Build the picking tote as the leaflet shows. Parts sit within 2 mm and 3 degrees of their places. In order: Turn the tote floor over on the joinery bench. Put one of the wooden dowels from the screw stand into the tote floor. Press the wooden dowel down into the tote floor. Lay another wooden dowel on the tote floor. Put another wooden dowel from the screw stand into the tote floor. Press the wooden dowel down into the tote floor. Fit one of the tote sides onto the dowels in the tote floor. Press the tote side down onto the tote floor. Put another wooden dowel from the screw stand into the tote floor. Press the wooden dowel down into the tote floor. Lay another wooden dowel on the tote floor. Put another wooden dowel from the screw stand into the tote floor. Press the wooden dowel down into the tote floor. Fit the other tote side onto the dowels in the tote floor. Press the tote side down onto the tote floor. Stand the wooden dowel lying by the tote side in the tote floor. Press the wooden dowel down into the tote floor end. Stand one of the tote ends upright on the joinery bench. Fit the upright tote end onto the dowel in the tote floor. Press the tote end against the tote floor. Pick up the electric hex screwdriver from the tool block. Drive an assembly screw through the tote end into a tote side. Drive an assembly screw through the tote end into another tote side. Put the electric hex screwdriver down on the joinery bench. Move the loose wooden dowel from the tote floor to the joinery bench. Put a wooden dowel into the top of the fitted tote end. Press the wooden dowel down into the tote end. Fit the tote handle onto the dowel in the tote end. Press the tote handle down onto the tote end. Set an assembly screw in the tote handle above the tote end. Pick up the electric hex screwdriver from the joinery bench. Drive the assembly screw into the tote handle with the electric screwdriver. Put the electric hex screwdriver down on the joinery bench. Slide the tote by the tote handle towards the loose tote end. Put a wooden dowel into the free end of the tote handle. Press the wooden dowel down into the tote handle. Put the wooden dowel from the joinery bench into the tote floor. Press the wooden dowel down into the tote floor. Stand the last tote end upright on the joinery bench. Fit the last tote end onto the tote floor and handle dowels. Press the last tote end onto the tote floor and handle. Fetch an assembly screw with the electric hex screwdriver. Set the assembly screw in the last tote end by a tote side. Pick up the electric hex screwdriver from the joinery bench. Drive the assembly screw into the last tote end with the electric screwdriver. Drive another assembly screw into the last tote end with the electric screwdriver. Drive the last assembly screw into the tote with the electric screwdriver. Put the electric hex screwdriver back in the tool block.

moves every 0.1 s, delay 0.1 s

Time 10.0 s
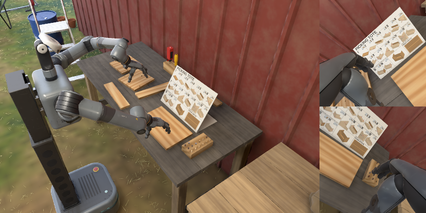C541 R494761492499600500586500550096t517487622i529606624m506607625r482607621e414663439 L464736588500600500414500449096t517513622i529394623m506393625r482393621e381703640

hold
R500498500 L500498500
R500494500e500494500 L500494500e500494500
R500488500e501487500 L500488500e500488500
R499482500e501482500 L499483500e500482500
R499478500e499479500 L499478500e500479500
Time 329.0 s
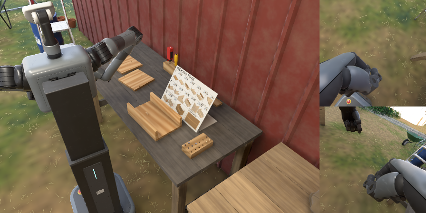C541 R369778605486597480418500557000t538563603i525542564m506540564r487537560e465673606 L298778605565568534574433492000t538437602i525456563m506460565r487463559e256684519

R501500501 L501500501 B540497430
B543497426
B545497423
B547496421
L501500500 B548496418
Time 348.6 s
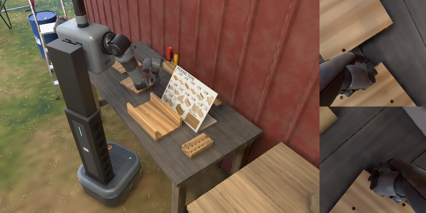C541 R479804684446557561546581465000t535577594i530611621m506540565r487538560e470737577 L448804716563557446535418454000t535422594i529390621m506460565r487462559e365703689

R490500509i500502499 L509499491
R491500508i500502499 L509500492
R494501506i500499500 L507501493i500501501
Ri500495502 L506501495499501499500
L505502496
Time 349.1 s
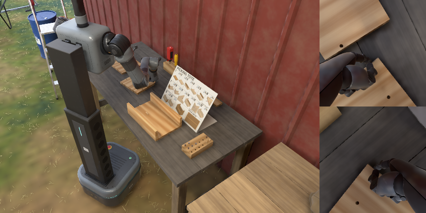C541 R476803687446558561547581464000t535577594i530617617m506540565r487538560e469737581 L450803713562558447536419454000t535422594i530385618m506460565r487462559e366702689

R497502503i499492503 Li499505502
R497499503i499491504 L504499496
R496495503502499501500i499490504 L503495495499501497500i499506503
R496490502503499500500i499489505 L502490496500501496500i499508503e492492507
R495484501504499499500i499487505 L501485496500501496500i499509504
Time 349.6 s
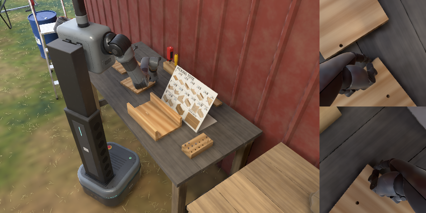C541 R476802687447559561547580464000t535577594i530617617m506540565r487538560e469737580 L451802713563558448535419453000t535422594i530382617m506460565r487462559e365701689

R495478499505499499500i499486505e503501489 L500479494501501496500i499510504
R494472499505499498500 L500473493503501495500i499511505
R493468499506499497500i499485505 L500469492503501494500i499512505
R493466500506499496500 L499467492503501493500i499513505
R493465500507499496500i498485505 L499466492504501493500i499514506
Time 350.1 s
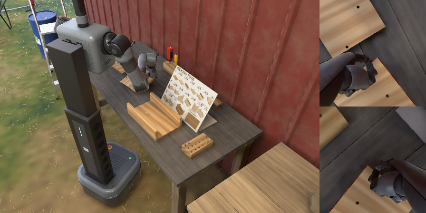C541 R475790685450558565552580469000t535577594i530614618m506540565r487538560e469738574 L449789712566557451530420448000t535422594i530383618m506460565r487462559e355693695

R492465499507499496500i498485506 L499466492504501493500i498515506e477481505
R491466497507499495500i499487505 L498466490504501492500i498516506e476484503
R487467494508499495500i499485505 L496468487504502492500i498516505e474486501
R479471486508498496500i498484505e494501475 L487472478504502492500i498516505
R470475477507498496500i498483505e490501469 L479475470504502492500i498517505
